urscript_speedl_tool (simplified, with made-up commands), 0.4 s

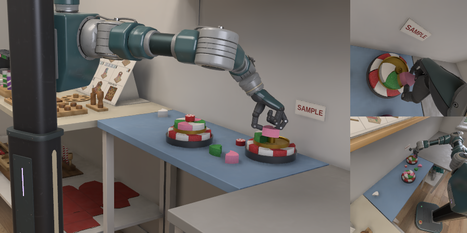R 303 417 1492, -5 99 -12, 100 4 -2, 19, tips 17 22 107, 17 69 108, 6 45 62, -10 43 56, -22 42 51. Base. Camera 1307, 1 24 97, 100 -3 0

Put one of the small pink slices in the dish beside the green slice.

speedl(in_tool([0.000, -0.003, 0.010, -0.03, -0.04, 0.01]), a=5)
rq_move(244)
set_thumb([0.000, 0.000, 0.000])
set_index([0.000, 0.000, 0.000])
set_middle([0.000, 0.000, 0.000])
set_ring([0.000, 0.000, 0.000])
set_little([0.000, 0.000, 0.000])
set_base([0.000, 0.000, 0.000])
